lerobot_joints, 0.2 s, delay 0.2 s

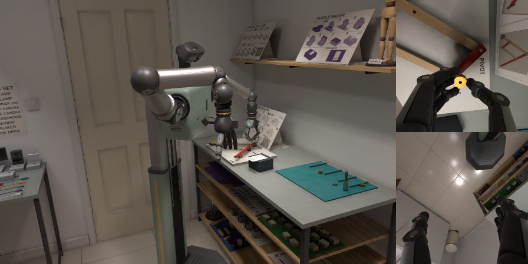R joints 163 60 -142 130 -84 33 55, 377 -345 375, 0 -1 -100, 0 100 -1, 126, tips 0 -75 145, 23 74 147, 0 74 147, -23 74 147. L joints 42 110 -80 93 -53 12 -70, 218 700 106, 0 0 -100, 86 52 0, 20, tips 0 16 144, 23 -12 145, 0 -21 147, -23 -12 144. Torso joints 791. Base. Camera 789 -1487 800, -40 88 -27, 91 40 -5
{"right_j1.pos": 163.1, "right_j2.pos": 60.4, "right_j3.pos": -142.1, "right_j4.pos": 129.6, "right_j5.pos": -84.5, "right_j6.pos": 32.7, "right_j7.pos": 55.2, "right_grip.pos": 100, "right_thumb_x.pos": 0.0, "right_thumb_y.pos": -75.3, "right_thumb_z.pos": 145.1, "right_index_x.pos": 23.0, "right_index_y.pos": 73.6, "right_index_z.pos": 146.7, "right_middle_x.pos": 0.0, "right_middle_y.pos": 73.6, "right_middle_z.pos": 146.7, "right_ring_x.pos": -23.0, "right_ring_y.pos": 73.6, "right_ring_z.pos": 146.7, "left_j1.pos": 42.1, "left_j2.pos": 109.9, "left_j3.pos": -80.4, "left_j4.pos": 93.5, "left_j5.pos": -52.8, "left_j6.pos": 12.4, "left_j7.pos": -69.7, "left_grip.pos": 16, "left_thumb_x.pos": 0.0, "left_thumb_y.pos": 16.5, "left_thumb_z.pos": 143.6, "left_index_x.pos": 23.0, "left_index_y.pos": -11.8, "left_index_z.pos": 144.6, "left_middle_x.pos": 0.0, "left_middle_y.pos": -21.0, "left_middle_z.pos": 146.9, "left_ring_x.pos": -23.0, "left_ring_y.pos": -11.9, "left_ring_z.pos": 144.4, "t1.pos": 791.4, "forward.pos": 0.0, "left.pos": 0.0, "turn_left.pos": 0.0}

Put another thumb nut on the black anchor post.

{"right_j1.pos": 162.7, "right_j2.pos": 60.3, "right_j3.pos": -142.3, "right_j4.pos": 129.1, "right_j5.pos": -84.4, "right_j6.pos": 32.5, "right_j7.pos": 54.8, "right_grip.pos": 100, "right_thumb_x.pos": 0.0, "right_thumb_y.pos": -75.3, "right_thumb_z.pos": 145.1, "right_index_x.pos": 23.0, "right_index_y.pos": 73.6, "right_index_z.pos": 146.8, "right_middle_x.pos": 0.0, "right_middle_y.pos": 73.6, "right_middle_z.pos": 146.8, "right_ring_x.pos": -23.0, "right_ring_y.pos": 73.6, "right_ring_z.pos": 146.8, "left_j1.pos": 42.1, "left_j2.pos": 109.8, "left_j3.pos": -80.0, "left_j4.pos": 93.6, "left_j5.pos": -53.2, "left_j6.pos": 12.1, "left_j7.pos": -69.5, "left_grip.pos": 4, "left_thumb_x.pos": 0.0, "left_thumb_y.pos": 9.4, "left_thumb_z.pos": 141.1, "left_index_x.pos": 23.0, "left_index_y.pos": -12.3, "left_index_z.pos": 144.7, "left_middle_x.pos": 0.0, "left_middle_y.pos": -8.3, "left_middle_z.pos": 142.8, "left_ring_x.pos": -23.0, "left_ring_y.pos": -12.5, "left_ring_z.pos": 144.4, "t1.pos": 791.4, "forward.pos": -64.4, "left.pos": 18.7, "turn_left.pos": 9.7}
